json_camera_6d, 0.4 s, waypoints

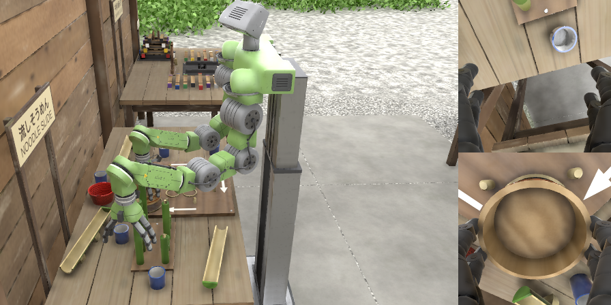R -359 158 1798, -3 88 47, 70 35 -62, 119, tips 19 -68 147, 18 67 148, -18 68 147, -18 -67 147. L -314 276 1334, -3 88 47, 97 13 -18, 126, tips 18 74 147, 18 -74 147, -18 -74 147, -18 74 147. Base. Camera 1086, 3 -88 -47
{"right": {"position": [-0.359, 0.158, 1.798], "rotation": [0.715, -0.309, 0.626, 0.698, 0.354, -0.623], "gripper": 0.119, "thumb": [0.019, -0.068, 0.147], "index": [0.018, 0.067, 0.148], "middle": [-0.018, 0.068, 0.147], "ring": [-0.018, -0.067, 0.147]}, "left": {"position": [-0.314, 0.276, 1.334], "rotation": [0.222, -0.451, 0.864, 0.974, 0.130, -0.183], "gripper": 0.126, "thumb": [0.018, 0.074, 0.147], "index": [0.018, -0.074, 0.147], "middle": [-0.018, -0.074, 0.147], "ring": [-0.018, 0.074, 0.147]}, "base": [0.000, 0.000, 0.000]}

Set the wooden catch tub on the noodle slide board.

{"right": {"position": [-0.360, 0.187, 1.813], "rotation": [0.715, -0.310, 0.626, 0.698, 0.354, -0.622], "gripper": 0.104, "thumb": [0.018, -0.054, 0.151], "index": [0.019, 0.045, 0.152], "middle": [-0.017, 0.045, 0.151], "ring": [-0.017, -0.046, 0.151]}, "left": {"position": [-0.314, 0.276, 1.334], "rotation": [0.222, -0.451, 0.864, 0.975, 0.129, -0.183], "gripper": 0.126, "thumb": [0.018, 0.074, 0.147], "index": [0.018, -0.074, 0.147], "middle": [-0.018, -0.074, 0.147], "ring": [-0.018, 0.074, 0.147]}, "base": [0.000, 0.000, 0.000]}
